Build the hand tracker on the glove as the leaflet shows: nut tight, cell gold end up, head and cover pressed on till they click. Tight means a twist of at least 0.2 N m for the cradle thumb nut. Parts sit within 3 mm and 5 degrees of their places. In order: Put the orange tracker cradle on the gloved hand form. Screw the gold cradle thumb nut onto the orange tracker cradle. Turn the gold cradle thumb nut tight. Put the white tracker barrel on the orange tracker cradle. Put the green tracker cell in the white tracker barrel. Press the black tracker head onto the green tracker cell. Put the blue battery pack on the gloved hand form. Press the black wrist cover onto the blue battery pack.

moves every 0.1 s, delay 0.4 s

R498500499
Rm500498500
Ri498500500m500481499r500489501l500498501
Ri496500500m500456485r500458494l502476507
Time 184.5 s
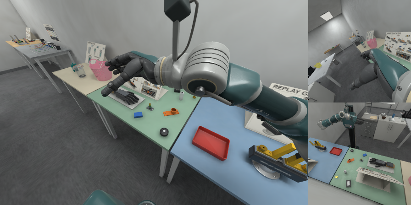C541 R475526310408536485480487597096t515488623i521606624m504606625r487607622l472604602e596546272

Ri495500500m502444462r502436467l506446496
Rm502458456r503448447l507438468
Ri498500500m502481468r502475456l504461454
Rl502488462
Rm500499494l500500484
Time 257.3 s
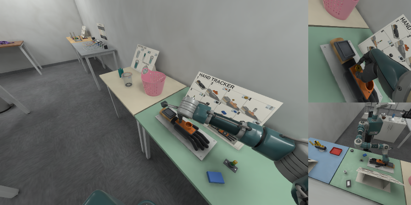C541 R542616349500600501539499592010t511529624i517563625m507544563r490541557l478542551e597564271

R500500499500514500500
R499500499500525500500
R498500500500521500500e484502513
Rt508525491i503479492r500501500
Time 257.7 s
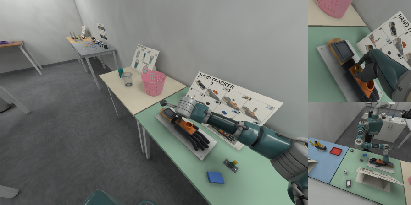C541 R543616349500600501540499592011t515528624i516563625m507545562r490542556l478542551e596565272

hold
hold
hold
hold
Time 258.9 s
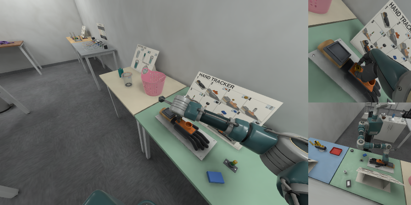C541 R543615349500600501561500580010t513529624i517562625m507545562r490543556l478542551e592565275

Rt514525491
hold
R499500500500501500500
R499500500500507500500t515525491i501480492e495497504
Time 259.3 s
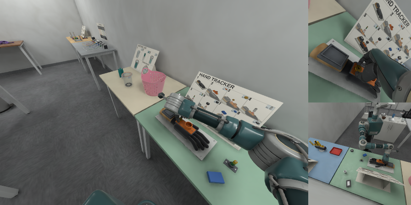C541 R543616349500600500578500563010t511529624i517562625m507545562r490543556l478542551e586567279

R499500500500518500500
R499500500500521500500t516526490e484495511
R498500499500514500500i503481493
hold
hold
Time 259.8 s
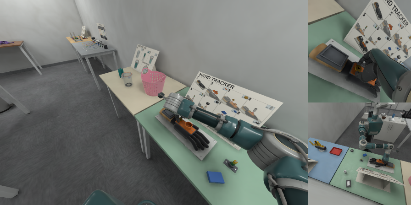C541 R543616349500600501579500561010t511529624i517562625m507545562r490543556l478542551e586566280

hold
R498499503500514500500e488490508
R498499503501525500500e480482513
R497499504501521500500
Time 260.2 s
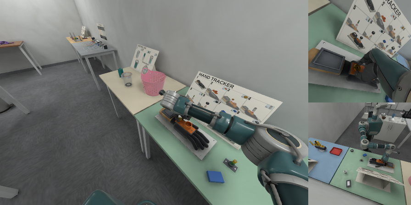C541 R543615349500600500590500545010t513529624i515562625m507545562r490543556l478542551e582565283

R498499504501510500500
Rt511524491
hold
hold
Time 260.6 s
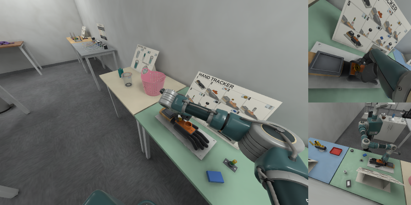C541 R543616349500600500597500526010t512529624i515563625m507545562r490543556l478542551e577561286

R498499502500513500500t506524491i503480492
R499499502500525500500e481499508
R498499502501522500500
hold
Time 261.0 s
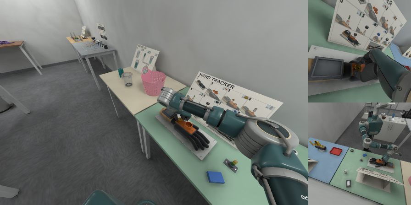C541 R543616349500600500598500521010t520529624i515563625m507545562r490543556l478542551e576561286

Rt498516495i503481493
Rt497518494i503478492
R498499498t491515494i504478491
Rt491508497i503483493m500499501
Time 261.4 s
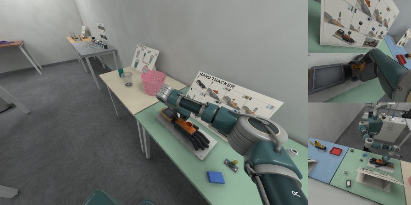C541 R543615349500600500600500499005t525534623i515563624m507545562r490543556l478542551e571560287

Rt490496501i501495498m500499505r500499504l500500502
R496498497t490482504i499509501m500499509r500496506l501497505
R496499497t489478504i499514501m500499507r500498505l501497507
Rt487476504i499515501
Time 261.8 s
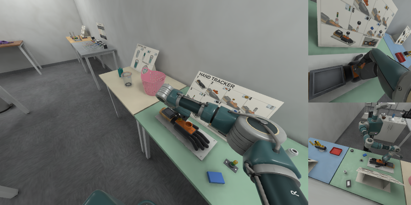C541 R543615349500600501600500497000t527543620i516559624m507545562r490543556l478542551e571560287

R497501497t486477503i500508501m499500502r500500502l500500504
R500499499t495492500i500502500m499500504r500499503
Rt500501500i500499500r500500502
R499499499500496500500t502505500m500500502r500500502
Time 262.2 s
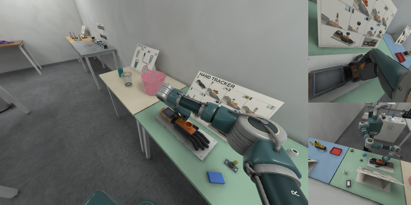C541 R543614349500600501600500497005t525535622i515566625m507544570r490540561l479539556e571560287

R498499499500488500500t502504500
R498499498500482500500r500500502
R499500498500479500500e515492494
R499500498500479500500
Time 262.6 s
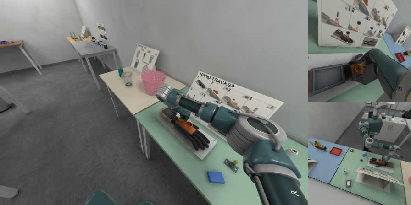C541 R543615349500600501600500497027t513516624i515574625m506543574r490540564l478539559e571560288

R500500498500479500500
R499500499499479500500
R500500499500479500500
R499499500500480500500
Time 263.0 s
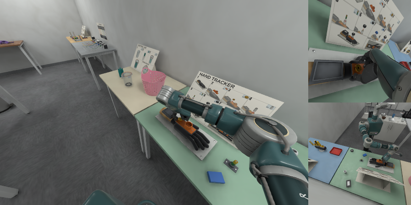C541 R542615349500600501598500522023t515520624i515574625m506543574r490540566l478539560e577558285

R499499499500480500500
R499499499500479500500e516494490
R500500499500479500500
R499500499500479501500
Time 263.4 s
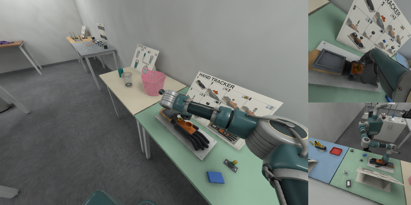C541 R542615349500600500589500546023t515520624i515574625m506543574r490540566l478539560e582557283

R499500500500479501500
R499499500500480500500
R499500499500480500500
R498500499500479500500e514495489
